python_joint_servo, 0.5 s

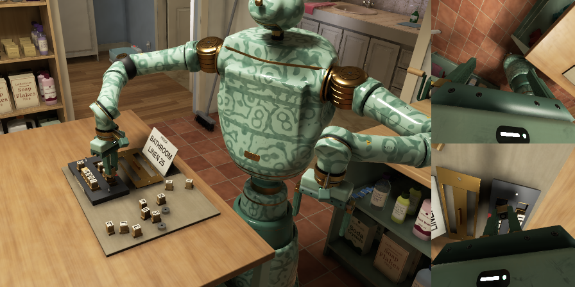R joints 73 62 -79 101 109 -100 -25, 460 -347 96, 0 0 -100, 100 8 0, 20. L joints 77 70 -70 121 123 -116 89, 396 322 182, 0 0 -100, 0 -100 0, 110. Torso joints 349. Base. Camera 1166 506 799, -73 -47 -49, -56 83 4
right.servo_j([1.281, 1.081, -1.378, 1.764, 1.894, -1.741, -0.442])
right.gripper.move(0.020)
left.servo_j([1.335, 1.216, -1.230, 2.118, 2.148, -2.016, 1.548])
left.gripper.move(0.110)
torso.move(0.349)
base.move(0.000, 0.000, 0.000)

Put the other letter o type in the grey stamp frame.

right.servo_j([1.198, 1.364, -1.349, 1.754, 1.909, -1.604, -0.377])
right.gripper.move(0.009)
left.servo_j([1.336, 1.216, -1.231, 2.118, 2.148, -2.017, 1.549])
